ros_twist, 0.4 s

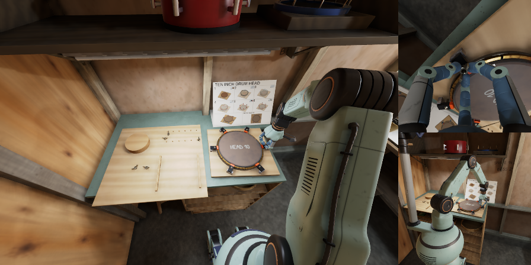R 462 -229 64, 0 0 -100, -30 96 0, 12, tips 0 -16 146, 12 6 145, -11 8 144. Base. Head -5 50. Camera 48 203 708, 64 -6 -77, -9 -100 0

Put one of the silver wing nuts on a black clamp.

twist: {linear: {x: 0.008, y: -0.005, z: -0.001}, angular: {x: -0.01, y: 0.00, z: -2.18}}
gripper: {position: 0.000}
thumb: {thumb_x: 0.000, thumb_y: 0.004, thumb_z: -0.002}
index: {index_x: 0.000, index_y: 0.000, index_z: 0.000}
middle: {middle_x: 0.000, middle_y: -0.004, middle_z: -0.001}
cmd_vel: {linear: {x: 0.000, y: 0.000}, angular: {z: 0.000}}
head: {pan: 0.00, tilt: 0.00}
